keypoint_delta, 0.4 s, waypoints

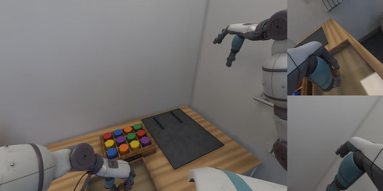R 370 124 645, -7 82 57, -11 -57 81, 119, tips 21 -14 152, 30 130 154, 6 130 155. L -110 590 300, 0 100 0, -93 0 -38, 22, tips 22 -36 153, 33 -78 154, 8 -80 154. Base. Camera 663, -1 48 88, 100 3 0

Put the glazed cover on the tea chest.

R500500500t500500500i500500500m500500500 L500422517515501507486500495t502470490i498516495m500515494 B500500500
